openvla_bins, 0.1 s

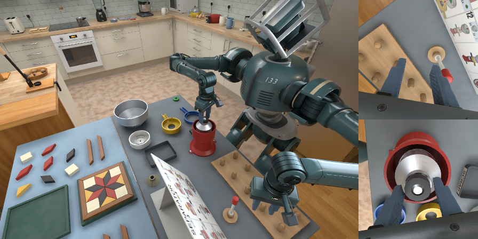R 126 -6 892, 3 77 63, -67 49 -57, 45. L 260 275 556, 2 77 64, -96 -17 23, 38. Base. Camera 779, -4 -77 -64

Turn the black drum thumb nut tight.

128 128 128 126 97 100 105 128 128 128 128 128 128 87 128 128 128
